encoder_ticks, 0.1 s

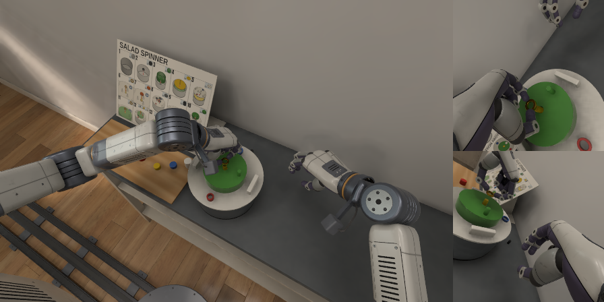R joints 33 46 -27 95 91 -59 -43, 580 -207 198, 17 30 -94, 47 81 35, 27, tips 15 26 124, 24 68 126, 6 68 125, -9 40 66, -21 39 60. L joints 43 15 -50 107 26 -89 33, 534 -8 185, 0 0 -100, -91 42 0, 8, tips 18 -30 106, 18 -61 108, 6 -45 64, -10 -42 58, -21 -41 52. Torso joints 811. Base. Camera 241 -194 753, 47 29 -83, 49 -87 -2
2418,2574,1738,3126,3079,1378,1560,27,15,26,124,24,68,126,6,68,125,-9,40,66,-21,39,60,2538,2222,1477,3265,2341,1039,2426,8,18,-30,106,18,-61,108,6,-45,64,-10,-42,58,-21,-41,52,811,0,0,2048

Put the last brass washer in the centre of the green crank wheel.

2418,2574,1737,3127,3078,1378,1561,26,15,25,124,24,68,126,6,68,126,-9,40,66,-21,39,60,2530,2227,1475,3264,2336,1050,2425,4,17,-31,105,18,-58,106,6,-45,64,-10,-41,58,-21,-41,52,811,0,0,2048
